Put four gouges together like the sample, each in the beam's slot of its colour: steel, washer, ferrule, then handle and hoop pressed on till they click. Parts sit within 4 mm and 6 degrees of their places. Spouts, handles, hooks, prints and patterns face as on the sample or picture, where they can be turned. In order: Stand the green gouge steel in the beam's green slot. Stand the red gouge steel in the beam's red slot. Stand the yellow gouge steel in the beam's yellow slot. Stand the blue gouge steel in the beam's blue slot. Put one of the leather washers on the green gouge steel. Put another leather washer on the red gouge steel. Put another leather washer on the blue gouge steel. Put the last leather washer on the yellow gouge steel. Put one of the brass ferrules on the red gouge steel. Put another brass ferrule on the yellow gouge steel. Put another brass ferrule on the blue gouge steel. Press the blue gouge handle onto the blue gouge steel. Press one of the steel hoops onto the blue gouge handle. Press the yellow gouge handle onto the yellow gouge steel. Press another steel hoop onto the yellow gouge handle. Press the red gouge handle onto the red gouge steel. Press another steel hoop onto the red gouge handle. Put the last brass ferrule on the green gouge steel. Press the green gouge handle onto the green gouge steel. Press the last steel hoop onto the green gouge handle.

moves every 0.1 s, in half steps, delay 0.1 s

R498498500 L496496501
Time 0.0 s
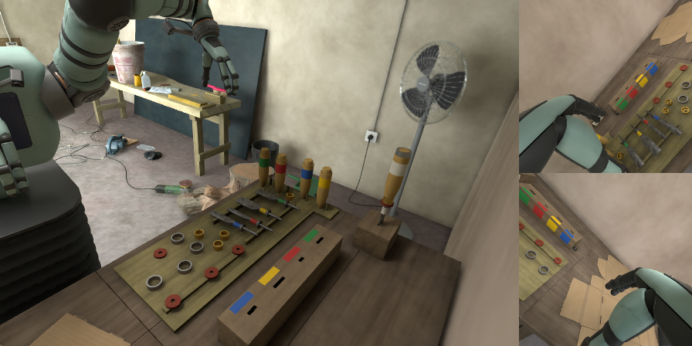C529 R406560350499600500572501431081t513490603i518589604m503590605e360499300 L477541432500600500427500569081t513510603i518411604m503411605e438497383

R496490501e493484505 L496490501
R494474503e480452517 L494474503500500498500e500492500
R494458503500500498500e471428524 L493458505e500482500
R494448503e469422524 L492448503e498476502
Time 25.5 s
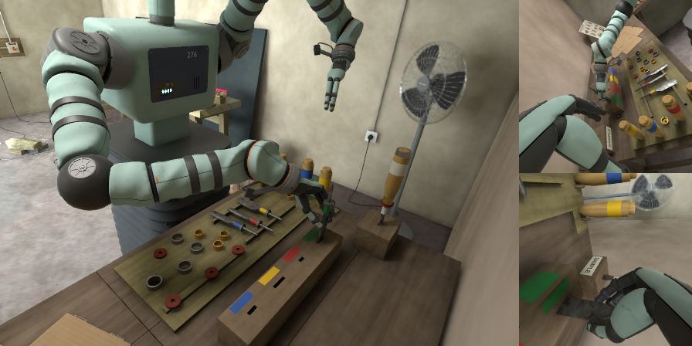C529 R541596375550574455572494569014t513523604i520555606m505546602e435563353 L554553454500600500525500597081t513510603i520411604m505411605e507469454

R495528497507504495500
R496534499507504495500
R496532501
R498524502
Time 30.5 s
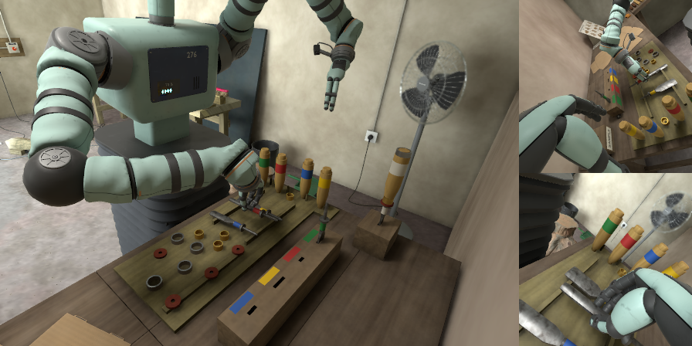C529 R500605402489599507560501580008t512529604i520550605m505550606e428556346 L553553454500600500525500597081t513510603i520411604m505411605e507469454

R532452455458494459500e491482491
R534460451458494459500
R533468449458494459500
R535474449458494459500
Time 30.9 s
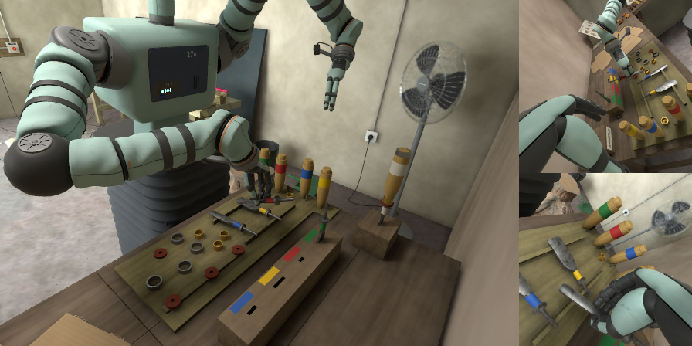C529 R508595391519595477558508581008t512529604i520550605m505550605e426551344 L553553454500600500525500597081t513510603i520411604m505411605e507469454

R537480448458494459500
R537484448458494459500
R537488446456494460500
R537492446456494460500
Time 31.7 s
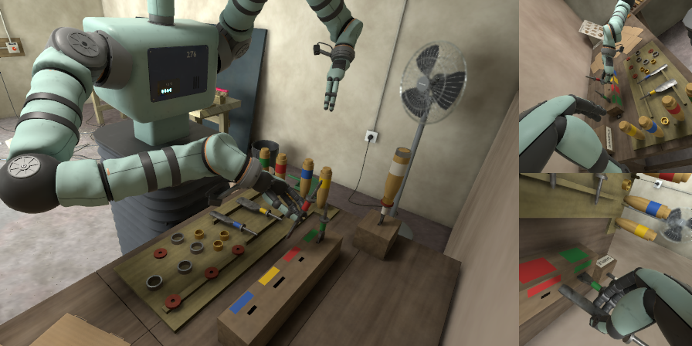C529 R526588367566540436561522576008t512529604i520550605m505550605e418561347 L553553454500600500525500597081t513510603i520411604m505411605e507469454

R510520484486498488500
R503522495
hold
R498502502
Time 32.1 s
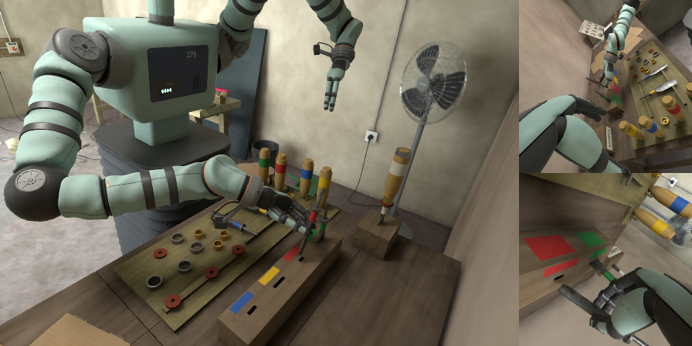C529 R529592362570525433562524575008t512529604i520550605m505550605e416568350 L553553454500600500525500597081t513510603i520411604m505411605e507469454

hold
hold
R498502500503494492500
R498506500506488485500t503515495
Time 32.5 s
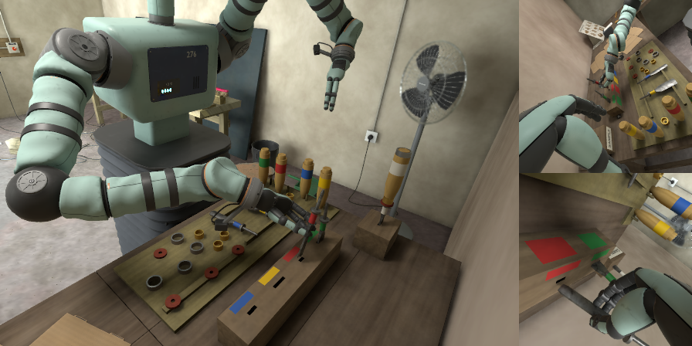C529 R529593362572524435561522576008t512529604i520550605m505550605e415568350 L553553454500600500525500597081t513510603i520411604m505411605e507469454

R498504500
R498502500501498496500
R498504502
R501506504
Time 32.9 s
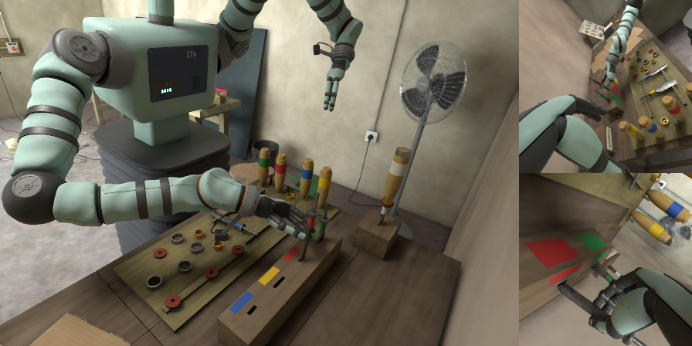C529 R529594362575522438560517578008t513529604i521550605m505549605e413570351 L553553454500600500525500597081t513510603i520411604m505411605e507469454

R501502504505500495500
R498500502513500490500
R494502497520500483500
R488504489524500481500
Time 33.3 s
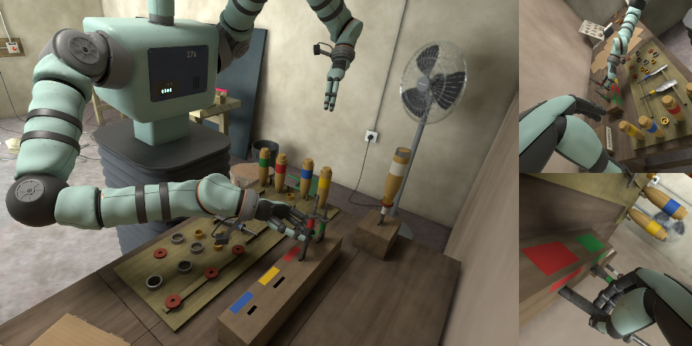C529 R529596362576522439560509579008t513528604i520549605m505549605e412573353 L553553454500600500525500597081t513510603i520411604m505411605e507469454

R491500491514500486500
R496498499
hold
R500496502500500500500
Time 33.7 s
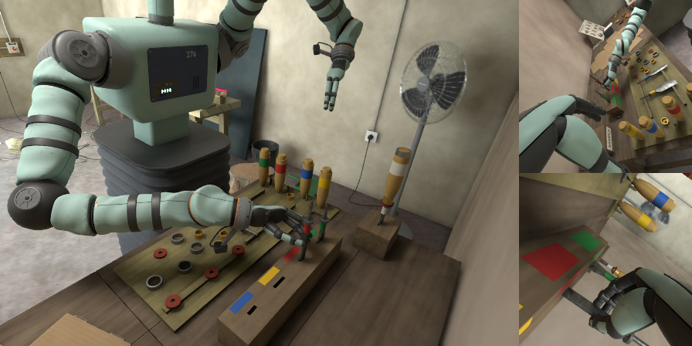C529 R527596360578521441561497580008t513528604i520549605m505549605e408578357 L553553454500600500525500597081t513510603i520411604m505411605e507469454

R500498502
R498510500504502497500
R496524501506504497500
R496530501504504497500
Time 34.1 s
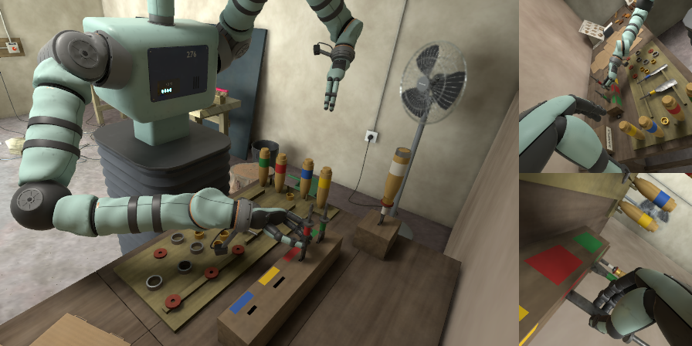C529 R527599360577522441562495579008t513528604i520549605m505549605e407581360 L553553454500600500525500597081t513510603i520411604m505411605e507469454

R498530502
R498524502
R498514502
hold
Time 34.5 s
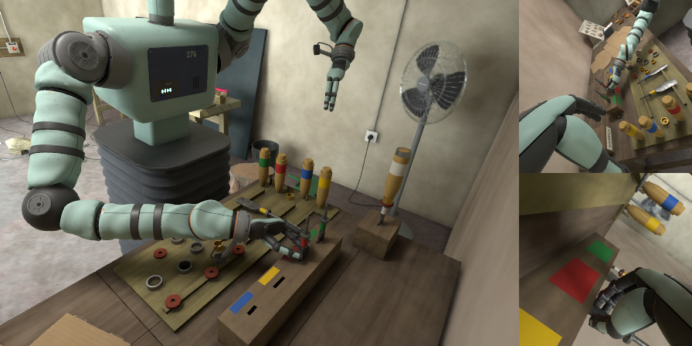C529 R527605360577522440562494578008t513528604i520549605m505549605e407584364 L553553454500600500525500597081t513510603i520411604m505411605e507469454

hold
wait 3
R500496502
hold
hold
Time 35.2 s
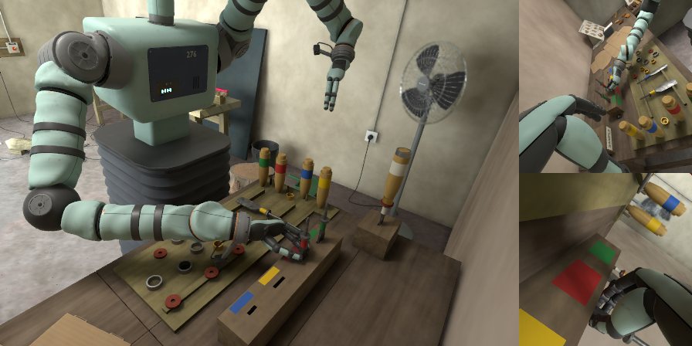C529 R527605360577522440562494578008t513528604i520549605m505549605e407585364 L553553454500600500525500597081t513510603i520411604m505411605e507469454

Rt501512496i499494498m500494497
R500498502t500504499i499498499m500498499
R499498504t500499500i500501500m500501500
R493496507t500499500i500502500
R480492517t500499500i500502500m500502500
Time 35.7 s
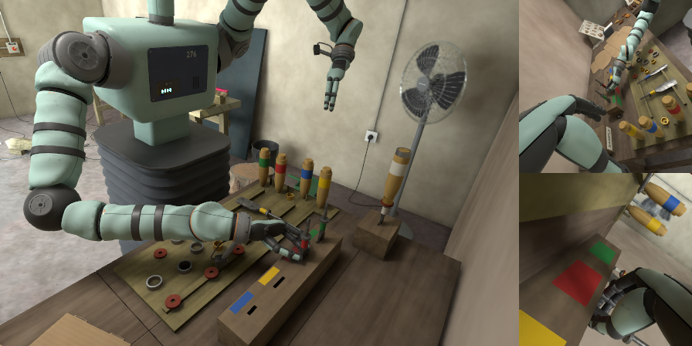C529 R527606360577522440562494578010t513527605i520550605m506550605e407585364 L553553454500600500525500597081t513510603i520411604m505411605e507469454

R469486526502500502500t500498500i500503500m500503500
R468474533510500513500t500495500i500506500m500506500
R473468540520498526500t500490500i500511500m500511500
R478474547529498536500t500486500i500514500m500514500
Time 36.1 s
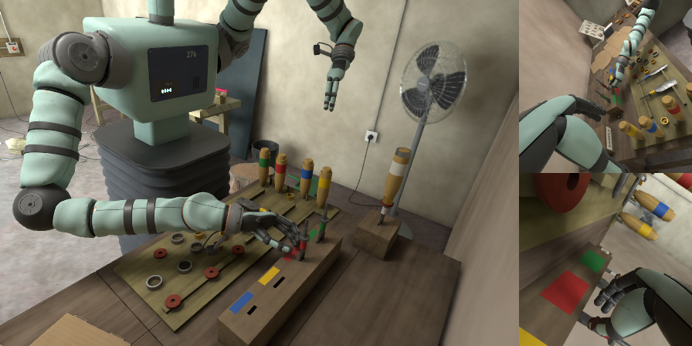C529 R522603365576527441563494578016t513524605i520553605m506553605e403583362 L553553454500600500525500597081t513510603i520411604m505411605e507469454

R481482555535498546500t500489500
R480486561535496550500
R479490566537496551500
R479494568537496551500
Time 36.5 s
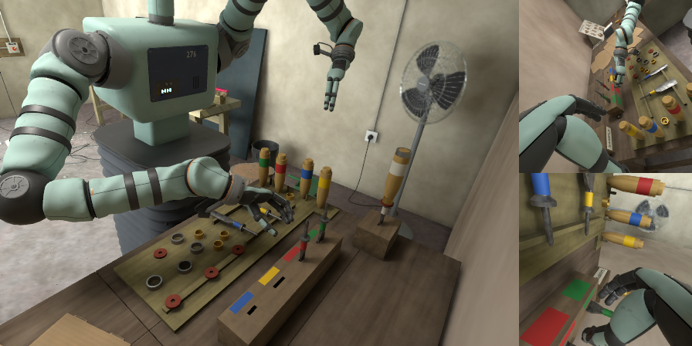C529 R517600377563562453563495578042t513512605i520567605m506567605e409568350 L553553454500600500525500597081t513510603i520411604m505411605e507469454

R479498569537496549500
R481500569537496549500
R481504569537496549500
R481508569537496549500e560480508
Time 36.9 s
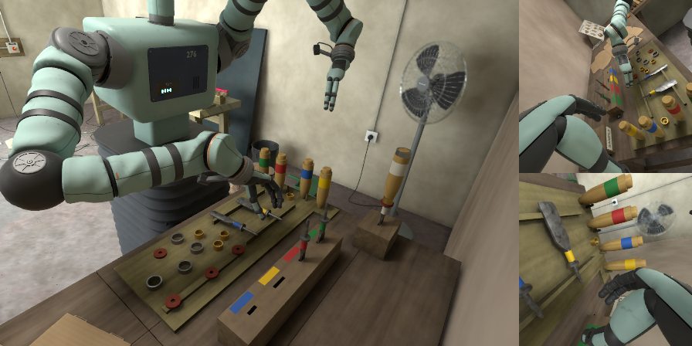C529 R511601394531593479562497578044t513511605i520567605m506567605e425556345 L553553454500600500525500597081t513510603i520411604m505411605e507469454

R483512569537498549500e557492514
R485516567537498547500e553502521
R484522561534496544500
R487526550527496535500
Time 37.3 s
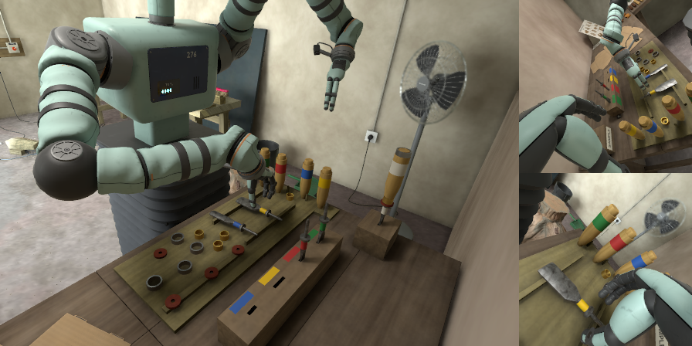C529 R507605408500600502561498579044t513511605i520567605m506567605e433555348 L553553454500600500525500597081t513510603i520411604m505411605e507469454

R489528538520498526500
R493526521510500513500
R495522509503500504500
R496512503
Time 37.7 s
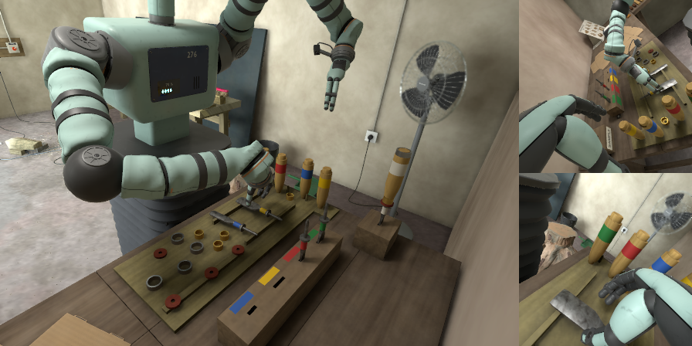C529 R504612417480596517560498580044t513511605i520567605m506567605e438560353 L553553454500600500525500597081t513510603i520411604m505411605e507469454

hold
hold
hold
R500510502500502498500t500505500i500495500m500495500
